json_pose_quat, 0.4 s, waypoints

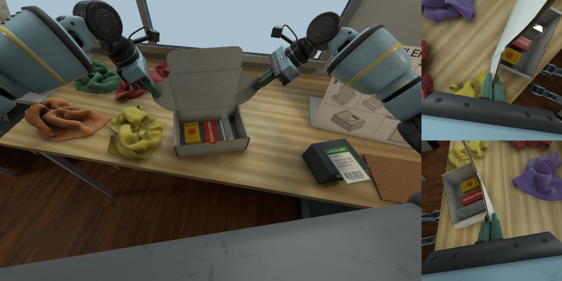R 631 -225 945, 13 62 -78, 98 -19 1, 2. L 633 99 951, 7 -31 -95, -98 -19 -1, 2. Base. Camera 192 -10 1283, 58 -8 -81, -14 -99 0
{"right": {"position": [0.631, -0.225, 0.945], "rotation": [0.208, -0.727, -0.600, -0.262], "gripper": 0.002}, "left": {"position": [0.633, 0.099, 0.951], "rotation": [0.098, 0.760, -0.630, 0.128], "gripper": 0.002}, "base": [0.000, 0.000, 0.000]}

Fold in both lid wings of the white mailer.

{"right": {"position": [0.601, -0.211, 0.942], "rotation": [0.132, -0.852, -0.394, -0.318], "gripper": 0.000}, "left": {"position": [0.607, 0.087, 0.949], "rotation": [0.062, 0.894, -0.414, 0.159], "gripper": 0.000}}
